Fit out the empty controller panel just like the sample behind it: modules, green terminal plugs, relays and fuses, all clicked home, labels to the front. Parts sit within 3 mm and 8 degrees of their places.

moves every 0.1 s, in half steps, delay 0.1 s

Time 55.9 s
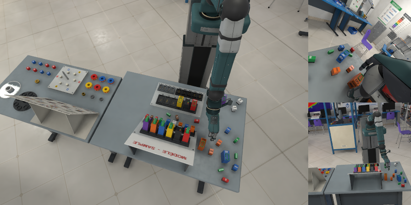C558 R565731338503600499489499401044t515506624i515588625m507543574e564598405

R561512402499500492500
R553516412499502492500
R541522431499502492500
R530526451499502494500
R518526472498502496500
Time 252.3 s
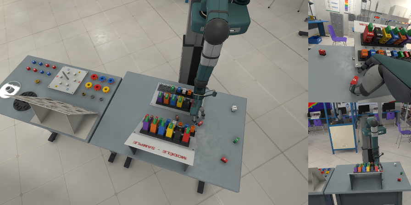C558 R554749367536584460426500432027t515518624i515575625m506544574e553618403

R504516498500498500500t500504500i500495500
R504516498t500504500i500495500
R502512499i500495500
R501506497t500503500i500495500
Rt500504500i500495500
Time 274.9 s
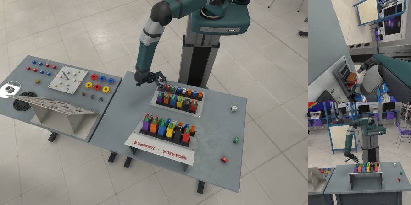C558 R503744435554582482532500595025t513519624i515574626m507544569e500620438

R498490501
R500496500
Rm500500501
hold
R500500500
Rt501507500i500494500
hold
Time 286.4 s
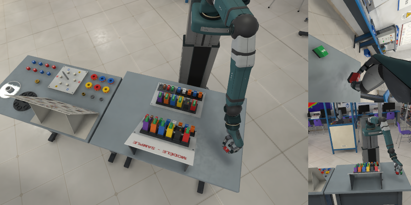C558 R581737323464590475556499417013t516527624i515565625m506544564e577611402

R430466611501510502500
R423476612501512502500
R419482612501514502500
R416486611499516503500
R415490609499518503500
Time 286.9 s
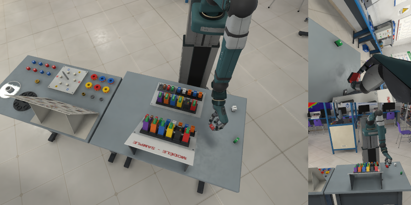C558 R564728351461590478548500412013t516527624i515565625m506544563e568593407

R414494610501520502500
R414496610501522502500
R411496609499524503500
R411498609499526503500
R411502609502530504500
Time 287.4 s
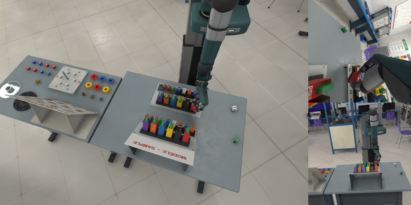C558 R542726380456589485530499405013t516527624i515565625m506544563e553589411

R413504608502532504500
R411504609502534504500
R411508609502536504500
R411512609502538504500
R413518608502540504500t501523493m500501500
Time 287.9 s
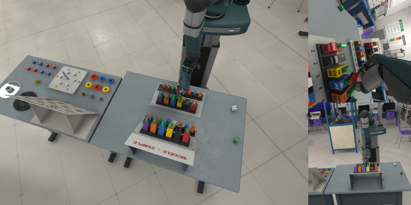C558 R521726408453588499502500400013t516527624i515565625m506544563e530593418

R414526605502540504500
R423538592502536504500
R435548575502528504500
R457556555502520504500
R474554534501512502500
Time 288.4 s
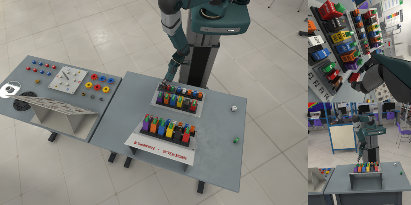C558 R501734432453587515470500405014t516527624i515565625m506545563e507604433

R486544517501506502500
R494532507
R498520501
R498510501
R500504500
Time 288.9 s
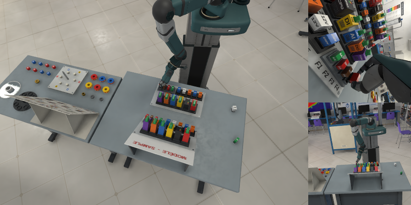C558 R497745437453586518465500406014t516527624i515565625m506545563e502615436

R500502500
hold
hold
hold
R499502498502496504500
R499506498505490506500
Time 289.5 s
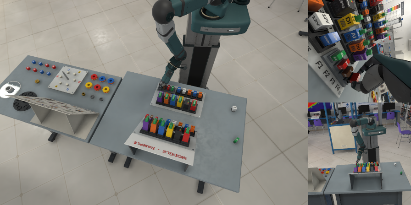C558 R497746437452586518466500406014t516527624i515565625m506545563e502616436

R501506497
R502506499
R500506500
R500506500
R500504500
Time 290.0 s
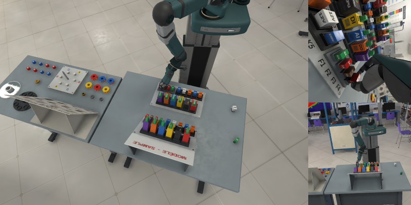C558 R497747436450585518469501405013t515527624i515565625m506545563e502618436

hold
hold
R500508500t502526491i504475491
R502514499t504533487i506468486
R502518499500498500500t504534486
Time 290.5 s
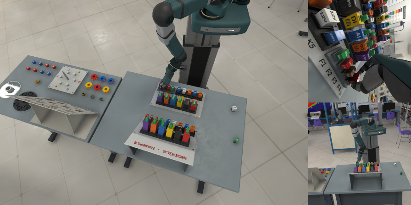C558 R497748436450585518469501405013t514527624i515566625m506545563e502619436

R504520498t506533486i506467485
R504518498
R502514499
R500510500
R500504500t506531488
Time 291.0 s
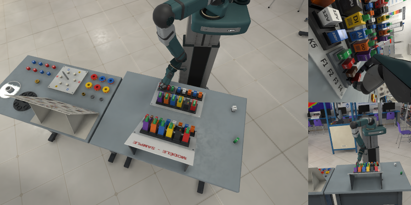C558 R497749437449584517469501405012t512529623i515567625m506545563e502621435

hold
R502506499500500500500
R502506499
hold
Rt505530488i505467486
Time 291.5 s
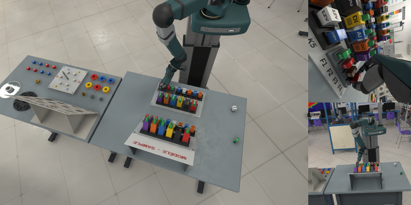C558 R497749437449584517469501405012t513529623i516567625m506545563e502620436

Rt504527490i504470488
Rt504525491i504472489
Rt504524492i504473490
Rt504523493i504474491
Rt504522493i504475491
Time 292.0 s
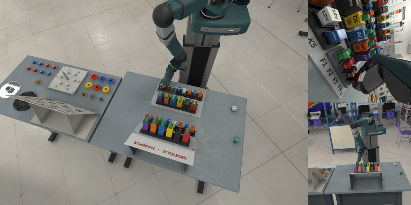C558 R497749437449584517469501405013t513528623i515567625m506545563e502620436

hold
Ri504476492
Rt504521494
Rt504525492i505473490
R502508499t505531488i506467486
R504510498t505532487i506466485
R505518498500498500500
R505524498
R504522498
hold
R501512497
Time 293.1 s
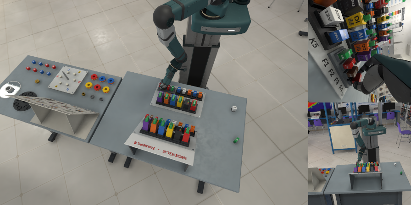C558 R498750437448584517469500405011t510530623i515568625m506545563e502622435

R499502498
R499502498501500497500
hold
hold
Rt505528490i505468487
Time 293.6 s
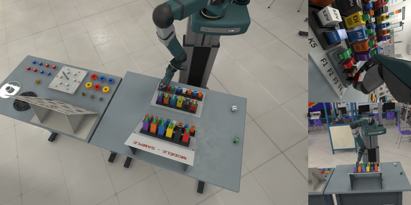C558 R497749437449584517469501405012t512530623i515568626m506545563e502621436

Rt505525491i505470488
Rt505524492i504472490
Rt505523492i505473490
Rt504522493i504474491
Rt504521493i504475491
hold
Rt504521494i504476492
Rt503516496i503481495
R502502499t501505499i501493499
R500498500t500499500i500501500
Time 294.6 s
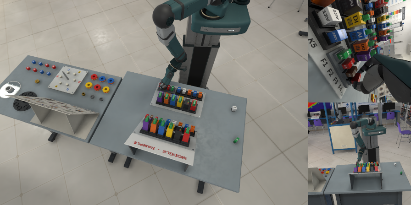C558 R497749437449584517469501405012t512529623i515568626m506545563e502621435

R500496500t500497500i500503500
R500494500t500495500i500504500
R500486500500500500500t502492500i501505499m500499505
R498476501t502494501m500498507
R498472501t502497501i500501500m500498507
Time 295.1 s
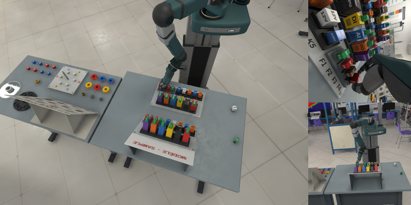C558 R497747437449584517469501405021t512523624i515573626m506545564e502619436

R499476503m500500506
R498482501t501500500i500499500m500500504
R499490503500502500500t501500500m500500503
R498496501
hold
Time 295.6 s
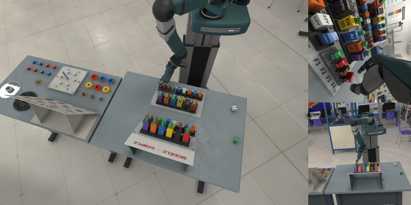C558 R497742437449584518469501405023t514520624i515574625m506543573e502613436

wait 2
Rt500505500i500496500
hold
Rt500505500i500496500
Rt500504500i500496500
Rt500504500i500496500
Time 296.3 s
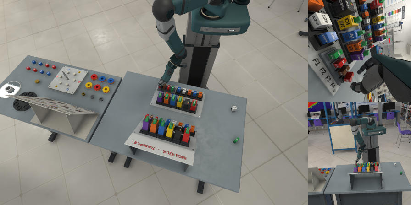C558 R497742437449584518468501405017t515525624i515570625m506543574e502613436

Rt500504500i500496500
Rt500504500i500496500
Rt500504500i500496500
Rt500504500i500495500
Rt500504500i500495500
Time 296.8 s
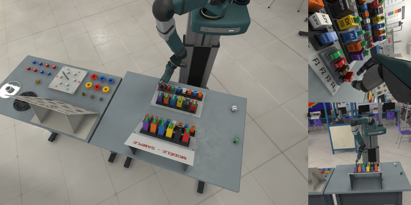C558 R497742437449584518468501405008t515530624i515564625m507543574e502613436

Rt500504500i500495500
Rt500504500i501495500
Rt500505500i501495500
Rt500505500i501495500
Rt500505500i501495500
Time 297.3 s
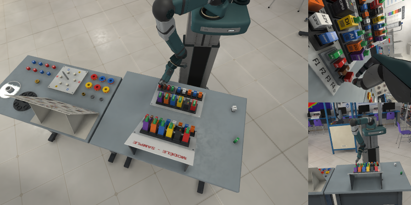C558 R497742437449584518468501405000t515537624i516557626m506543574e502613436

Rt500505500i500495500
R500500500499502498500t500503499i500496499
R500500500495508494500t500508497i501491497m500500498
R498498501491516489500m500500497
R496498502485524482500t500504499i500499500m500500497
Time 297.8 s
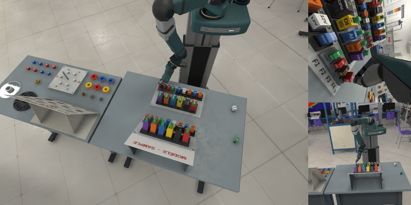C558 R497742437451585518466500406000t515540625i517550625m506543573e502613437

R496498500480534476500m500500499
R494498501475544470500i500501500m500500501
R494498501474550466500t501507498i501496499m500500501
R495498502474550468500i501496499m500500499
R495498502479544472500t500505498i500498499
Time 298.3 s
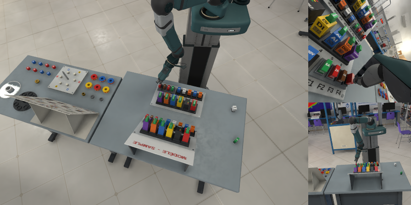C558 R497742437478597512436495423000t515540625i517551625m506543572e501607440

R497498503484536479500t500506498i500497499
R497498503486528484500
R499500503491520489500t501504499i501500500
R498500501495512494500t501505498i501499499m500500501
hold
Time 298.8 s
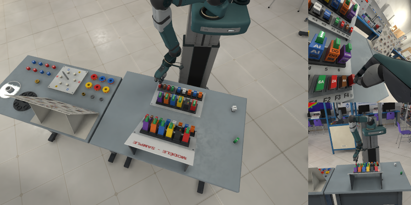C558 R497741437498600501415499447000t515540625i517551625m507543570e500604443

R500500500499502498500t500503499i500500499
Ri500501500
Rm500500501
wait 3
R498502501t500503499m500500501
R498510501i500502500
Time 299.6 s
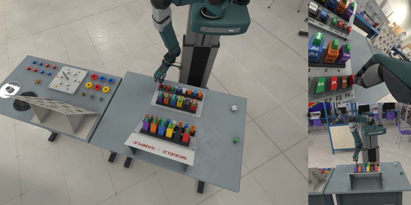C558 R497741437500600500414500449000t515539625i518550625m506543572e500603443

R501518502
R501520502
R500518500
R500520500t501509497i501496498
R500526500t501514496i501491496m500500497
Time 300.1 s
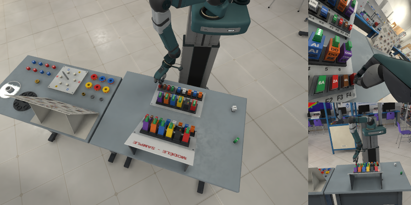C558 R496744437500600500414500449000t515538625i518550625m506543573e499607443

R500526500t502518495i502488495
R498520501t501519494m500500497
R497502499m500500497
R497490497i498493496m500500497
R497484497i497492496m500500497
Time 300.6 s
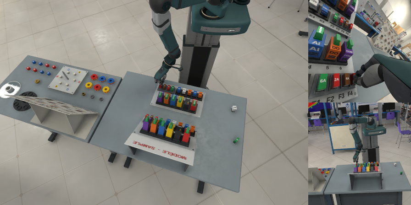C558 R497746438501600500414501449000t515538625i522545624m507543569e499607443

R495484498t503519494i498491496m500500497
R500490500t504516495m500500497
R500496500
Rt504511496i498491496m500501498
Rt503506498i497496498m500501500
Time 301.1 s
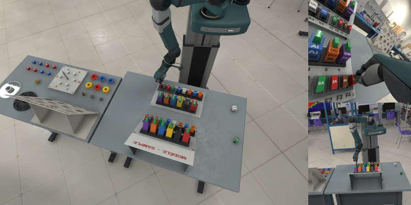C558 R496743437500600500414500449000t513543624i521549625m507543564e499605443

Rt503511496i498491496m500501502
Rt503513495i500489495m500500501
R500502500t503505498i500496499m500501498
R498508501t504504498i501498499m500500499
R497514499m500500502
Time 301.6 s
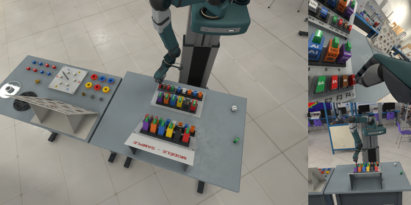C558 R496743437500600500414500449000t511542624i517551625m507545564e499605443

R502516499t503503499i500499499m500499504
R504514500t503502500i500503501m500499505
R504514498t503504499i500502501m500499505
R504516498i500501500m500500504
Rt504514495i502489495m500501500
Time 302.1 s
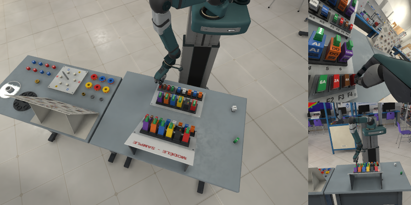C558 R497745437500600500414500449000t512540624i518550625m507543570e499608443

R502514499t504515495i502488495m500500497
R500508500t504515495
R497498499m500500497
R495490498m500500497
R497484499m500500497
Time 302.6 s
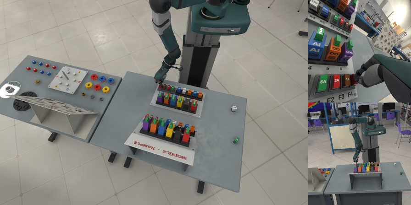C558 R497745437500600500414500449000t512545623i521548625m507544567e499608443

R503486501t504511496i498490495m500500497
Rt505512496i498489495m500501498
Rm500501498
Rm500501499
R500498500t506510497i501490496
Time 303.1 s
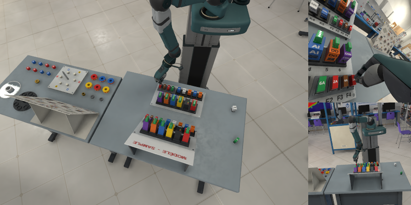C558 R497743437500600500414500449000t510545623i519549625m507545563e500605443

R500488500t505500499i500500499m500500503
R498474501t504482501i498517502m500498507
R498456501t504472501i497528502m500500508
R497438503500502500500t502475501i498526501m500500506
R492418510500504500500t501485500i499514499m500500505
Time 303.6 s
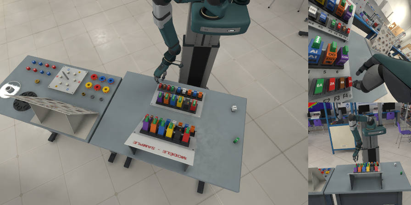C558 R496736437500600500414500449016t514525624i517569627m507544570e501600444

R479408523500510500500t501495500i499505499
R461418544500518500500
R443438563500526500500i499500500
R436464571502526499500t500501500
R437484568502524499500i499499500
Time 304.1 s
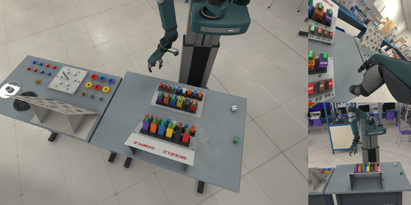C558 R487716447500600499407500463029t515516624i516578626m507543574e506577457

R447498557500520500500
R460504547500516500500
R472510535500510500500
R483512521501506502500
R492510510
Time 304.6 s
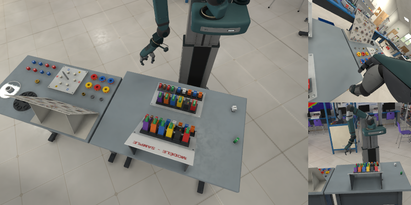C558 R476717459500600500403500477028t515517624i515577626m507543574e504575469

R496506506
hold
hold
hold
hold
